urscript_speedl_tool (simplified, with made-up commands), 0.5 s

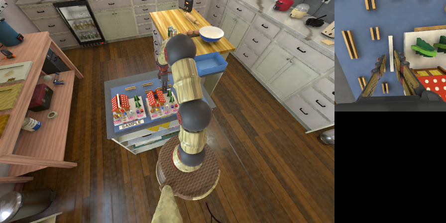R -28 777 694, 0 100 0, 27 0 -96, 26. Base. Camera 836, 0 87 50, 100 0 0

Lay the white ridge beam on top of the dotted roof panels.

speedl(in_tool([0.005, 0.010, 0.021, 0.00, 0.00, 0.00]), a=5)
rq_move(206)
set_base([0.000, 0.000, 0.000])
